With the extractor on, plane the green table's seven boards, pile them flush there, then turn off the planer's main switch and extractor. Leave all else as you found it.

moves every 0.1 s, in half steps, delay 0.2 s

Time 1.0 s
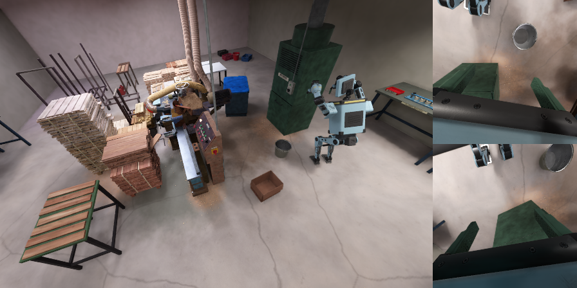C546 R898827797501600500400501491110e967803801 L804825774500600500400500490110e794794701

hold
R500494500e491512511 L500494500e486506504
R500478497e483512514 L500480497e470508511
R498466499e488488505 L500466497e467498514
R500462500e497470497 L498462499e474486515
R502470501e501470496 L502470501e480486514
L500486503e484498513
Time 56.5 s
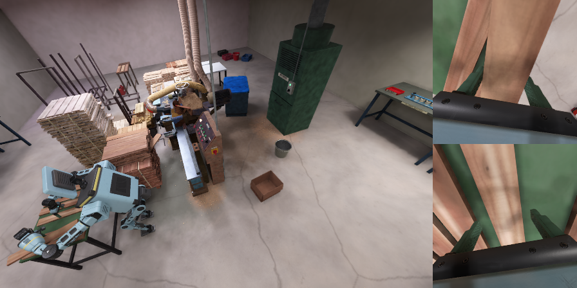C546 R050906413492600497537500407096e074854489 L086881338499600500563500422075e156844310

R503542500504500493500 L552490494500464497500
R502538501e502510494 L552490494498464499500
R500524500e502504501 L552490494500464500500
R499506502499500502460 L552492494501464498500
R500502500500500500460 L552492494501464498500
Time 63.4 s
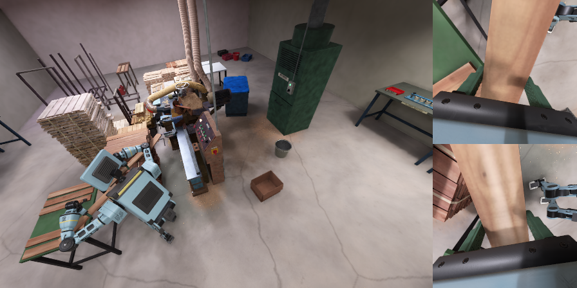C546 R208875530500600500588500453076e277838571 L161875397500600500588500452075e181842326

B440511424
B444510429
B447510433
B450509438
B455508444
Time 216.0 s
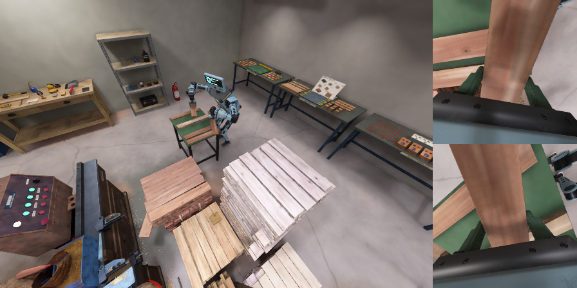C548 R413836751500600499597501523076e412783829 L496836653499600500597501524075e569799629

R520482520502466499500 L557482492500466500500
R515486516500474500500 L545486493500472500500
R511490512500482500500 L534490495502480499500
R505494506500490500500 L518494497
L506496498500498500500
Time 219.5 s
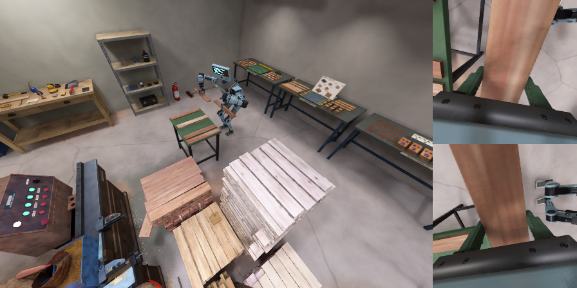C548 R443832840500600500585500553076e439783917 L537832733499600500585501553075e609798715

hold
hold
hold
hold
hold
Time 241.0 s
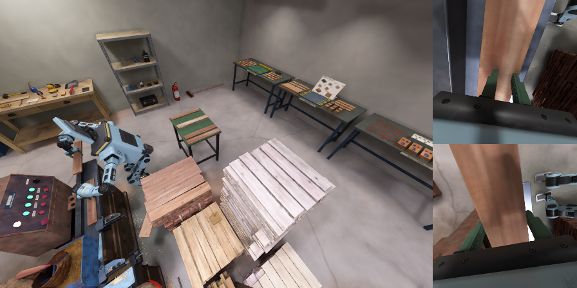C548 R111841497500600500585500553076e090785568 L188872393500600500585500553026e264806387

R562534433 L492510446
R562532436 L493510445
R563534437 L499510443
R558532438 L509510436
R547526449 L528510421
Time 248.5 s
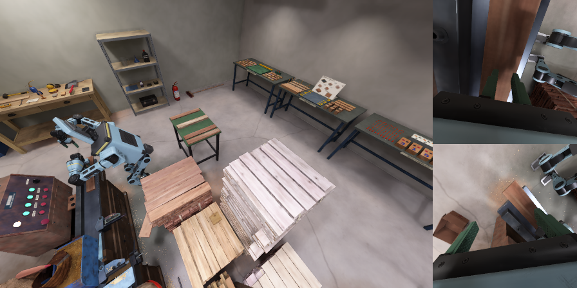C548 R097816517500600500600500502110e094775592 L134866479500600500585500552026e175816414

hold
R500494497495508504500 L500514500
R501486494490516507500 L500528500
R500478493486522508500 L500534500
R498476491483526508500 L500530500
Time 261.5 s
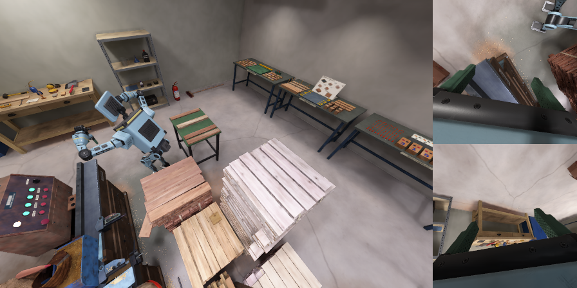C548 R166789667440578516476501403110e233767725 L143815536500600500597500475110e174790474

B529488471
B533487467
B536486464
B538484461
B541483458
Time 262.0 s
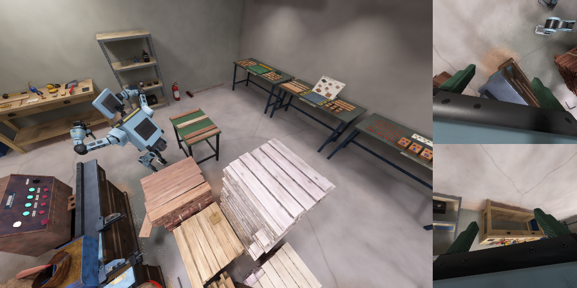C548 R162789687442578522466501406110e234767739 L125815560500600500594500465110e147790497

B544482455
B547480452
B550479450
B552478447
B554477445
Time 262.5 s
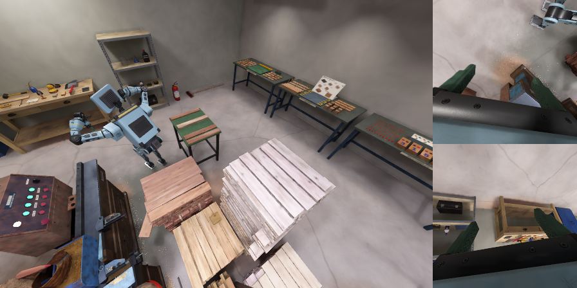C548 R160789720447578531450501413110e241767759 L103816600500600500587500450110e113790536

B556476443
B559475440
B560474439
B562473437
B564472435
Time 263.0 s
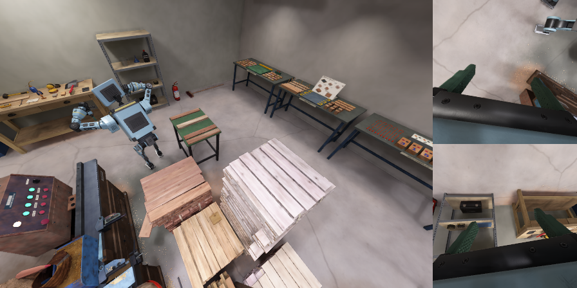C548 R166789762454578542433501426110e253767783 L084816657501600500574500432110e080790593

B565471433
B566471432
B567470431
B568470431
B569470430
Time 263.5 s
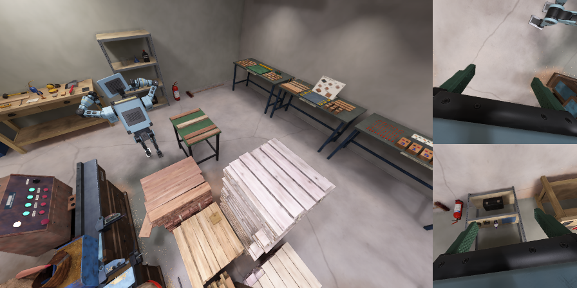C548 R184789807466579552417501445110e274767807 L079816726501600500555500416110e058790666

B570469429
B570469428
B570468428
B570469428
B570469428
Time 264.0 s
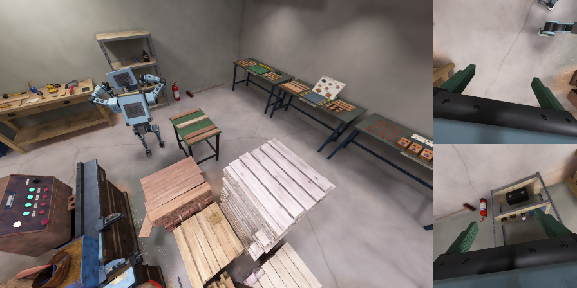C548 R214789850481579559405501469110e301768825 L092816800501600500531500405110e056790746

B569469429
B569469430
B568470430
B567470431
B567471432
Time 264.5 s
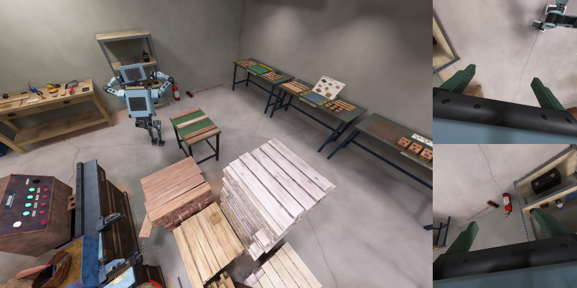C548 R256789882498579562400501495110e333768836 L124816867500600500504500400110e076790825

B566471433
B564472434
B562473436
B560474438
B559474440
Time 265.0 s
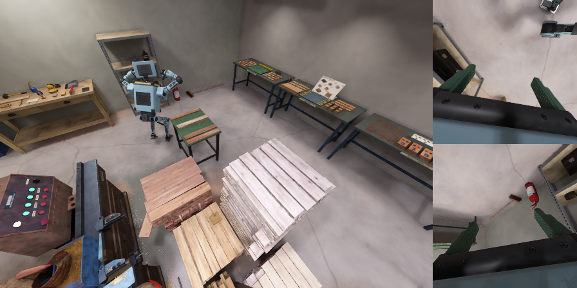C548 R301789902513579560402501521110e364768837 L170816920500600499479500402110e112790891

B557476442
B555477444
B553478446
B551478449
B548480452
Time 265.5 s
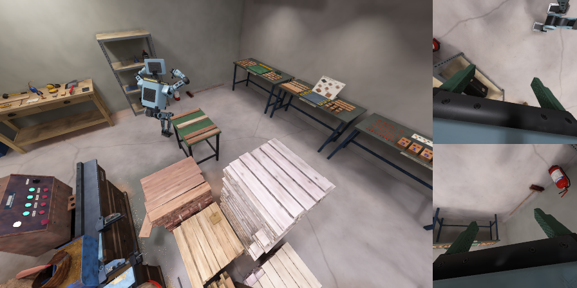C548 R344789909526579556409501541110e390768833 L219816956500600499458500409110e156790939

B545481455
B542482457
B539484460
B537486463
B533487466
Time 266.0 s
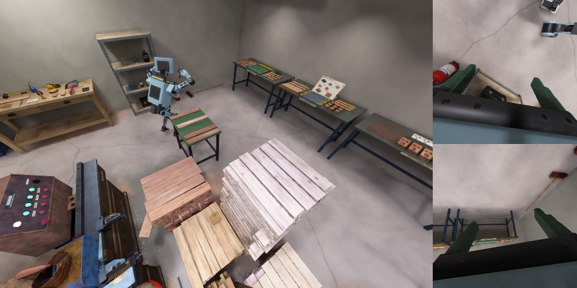C548 R378789909535579551418501557110e410768825 L264816976500600499443500418110e197790970

B530488469
B527489473
B524491476
B520492480
B516494484
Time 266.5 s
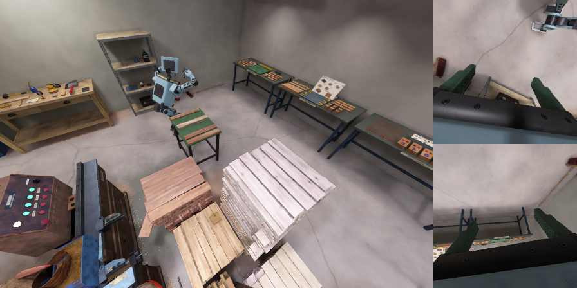C548 R401789904541579546425501566110e422767819 L295816984500600500434500425110e226790986

B513495487
B510496490
B506498494
hold
hold
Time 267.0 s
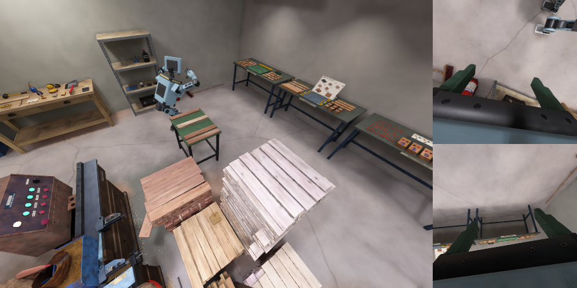C548 R411789902544579544428501570110e426767816 L309816987500600500430500429110e238790991

hold
hold
hold
hold
hold
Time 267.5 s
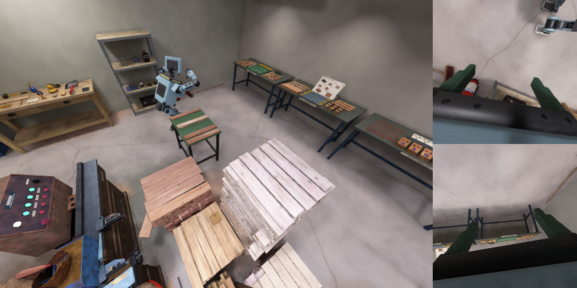C548 R410789902544579544428501570110e426767816 L309816987500600500430500429110e238790992

hold
hold
hold
hold
hold
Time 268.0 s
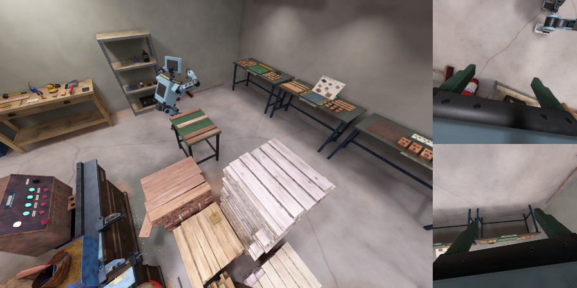C548 R411789902544579544428501570110e426767816 L309816987500600500430500429110e238790992

B502500499
B506499497
B510498494
B514498492
B517498490
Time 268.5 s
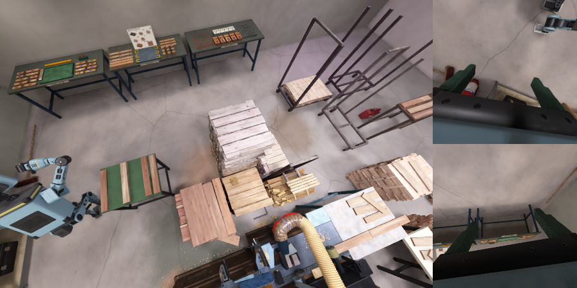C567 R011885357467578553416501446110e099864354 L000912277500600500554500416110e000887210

B520497488
B524496487
B528496485
B531496483
B534495480
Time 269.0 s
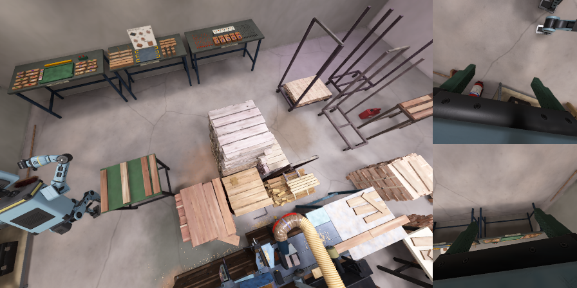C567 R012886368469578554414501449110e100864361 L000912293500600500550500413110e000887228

B536494479
B539493477
B543493475
B546493474
B549492472
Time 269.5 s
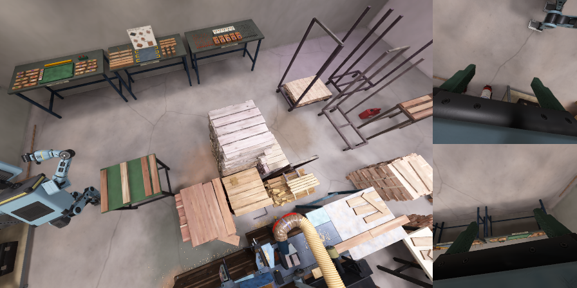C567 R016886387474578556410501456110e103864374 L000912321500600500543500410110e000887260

B552492471
B554491469
B557491467
B559490466
B561490465
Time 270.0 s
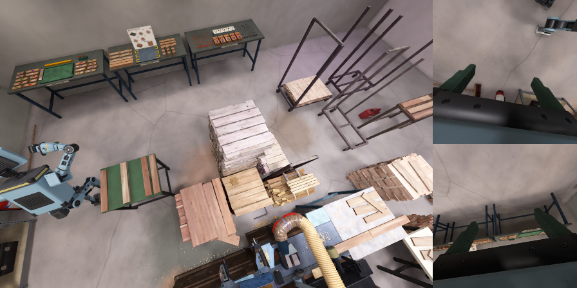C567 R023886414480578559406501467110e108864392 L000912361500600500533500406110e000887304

B563489464
B565489463
B566488462
B568488461
B570488460
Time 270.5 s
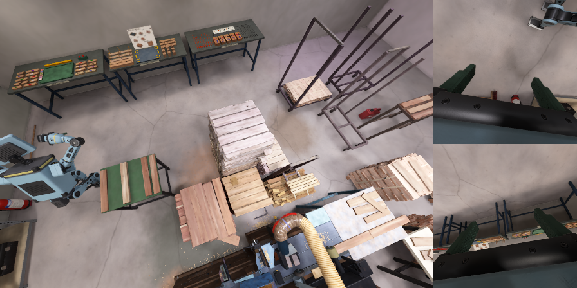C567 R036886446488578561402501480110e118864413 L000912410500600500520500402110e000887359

B572488459
B572487459
B574487458
B574487458
B575487457
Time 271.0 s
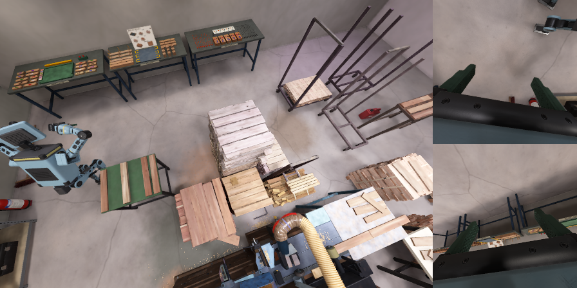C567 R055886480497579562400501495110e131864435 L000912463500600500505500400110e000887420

B575487457
B575487457
B576486456
B576486456
B576487456
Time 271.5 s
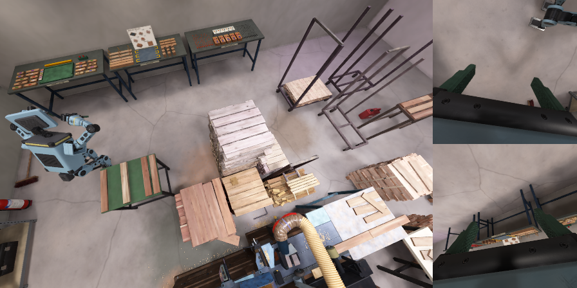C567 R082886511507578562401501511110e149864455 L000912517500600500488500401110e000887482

B575487457
B575487458
B574487458
B574487458
B572487458
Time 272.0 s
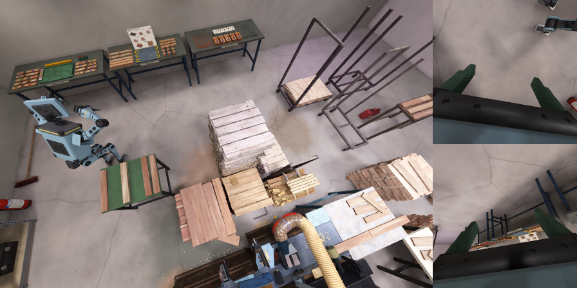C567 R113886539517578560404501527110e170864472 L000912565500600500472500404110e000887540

B571488459
B569488460
B568488461
B566488462
B565489463
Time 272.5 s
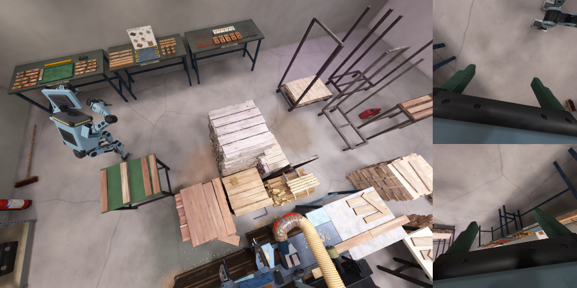C567 R146886559526578556409501542110e192864484 L022912606500600500458500409110e000887590

B563490464
B561490465
B559490467
B556491468
B553491469
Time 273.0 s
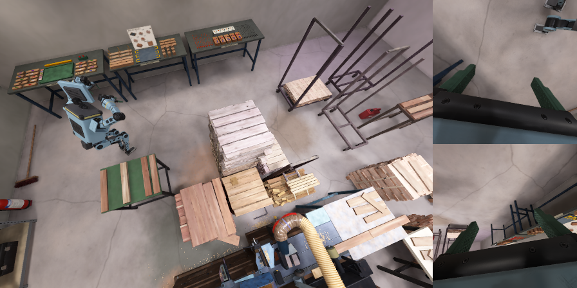C567 R178886573534579552416501554110e213864493 L061912636500600499446500416110e000887629

B551491470
B549492472
B546493474
B543494476
B539494478
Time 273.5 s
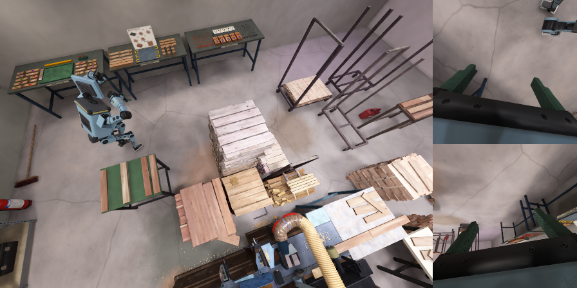C567 R205886581539579548422501563110e231864497 L097912657500600500437500423110e028887656

B536494479
B534495481
B531495483
B527496485
B523497486
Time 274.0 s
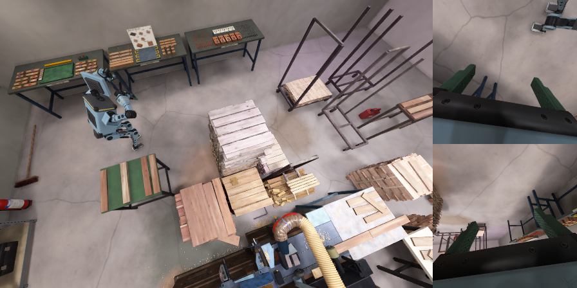C567 R225886585543579545427501569110e243864499 L123912669500600500431500428110e054887674

B520497488
B516497491
B513498493
B510499494
B506499496
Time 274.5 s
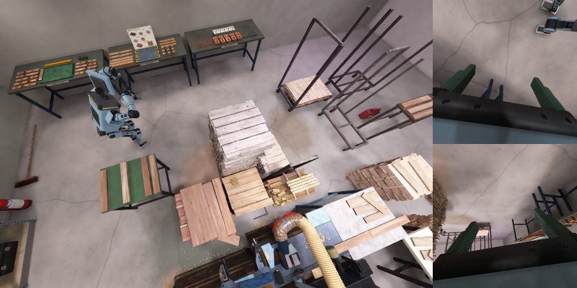C567 R236886587545579543431501572110e250864500 L138912675500600499428500431110e067887682

hold
hold
hold
hold
hold
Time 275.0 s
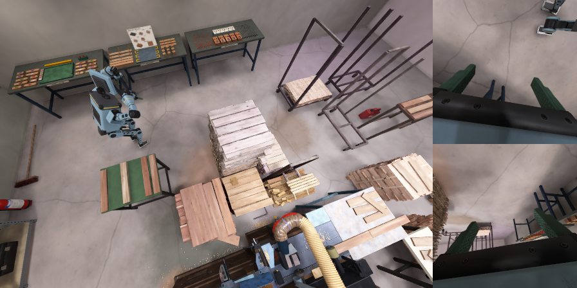C567 R238886586545578542431501573110e251864500 L141912676500600500427500432110e070887683

hold
hold
hold
hold
hold
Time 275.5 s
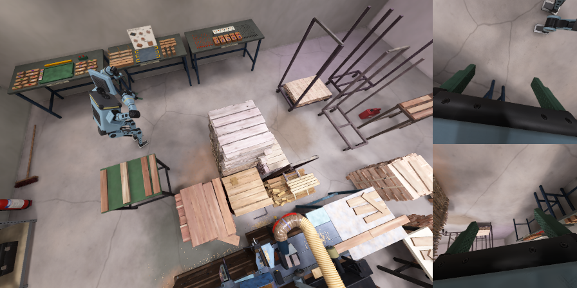C567 R238886587545579542431501573110e251864500 L141912676500600500427500432110e070887683

hold
hold
B502499500
B506499500
B510498500
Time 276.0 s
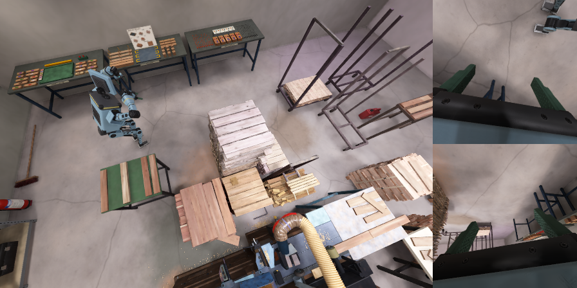C567 R238886587545578542431501573110e251864500 L141912676500600500427500432110e070887683

B513497500
B516495500
B519495500
B523494500
B526493500
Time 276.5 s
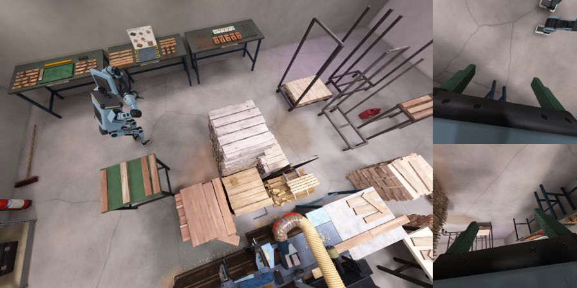C567 R244886590545578542431501573110e258864504 L146912679500600500427500432110e077887687

B529492500
B533492500
B536491501
B538490501
B541489500
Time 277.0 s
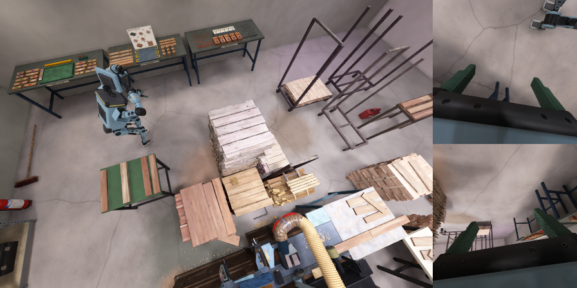C567 R258886597545578542431501573110e273864512 L161912687500600500427500432110e091887695

B544488500
B547488500
B550487500
B552486500
B554486500
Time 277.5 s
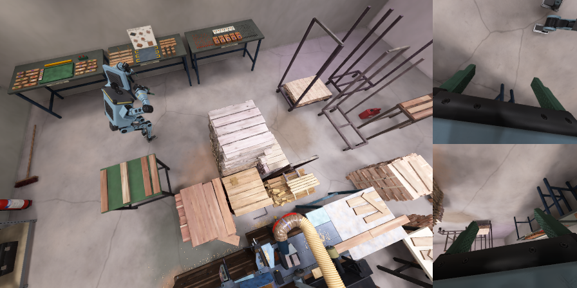C567 R280886609545578542431501572110e295864524 L182912698500600500427500431110e114887706

B556486500
B559485501
B561484501
B563483500
B564483500
